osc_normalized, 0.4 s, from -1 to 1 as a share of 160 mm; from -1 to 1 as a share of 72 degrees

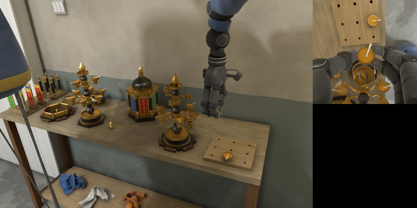R 687 -381 195, 0 -1 -100, -99 -11 0, 24, tips 0 -24 176, 15 23 177, -15 23 178. Camera -69 -799 643, 65 62 -44, 67 -74 -6

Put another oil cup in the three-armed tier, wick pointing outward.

[-0.009, 0.346, 0.241, 0.005, 0.002, 0.384, 0.87, 0.000, 0.000, 0.000, 0.000, 0.000, 0.000, 0.000, 0.000, 0.000]
